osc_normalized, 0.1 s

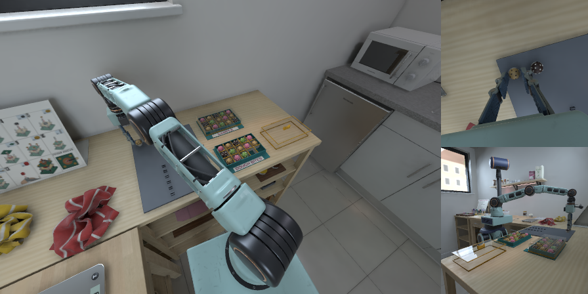R 662 296 51, 1 -1 -100, 9 -100 1, 34. Base. Camera -7 107 626, 62 -23 -75, -35 -93 0

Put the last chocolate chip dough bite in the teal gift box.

[-0.002, 0.001, -0.012, 0.004, -0.008, 0.000, 0.50, 0.000, 0.000, 0.000]
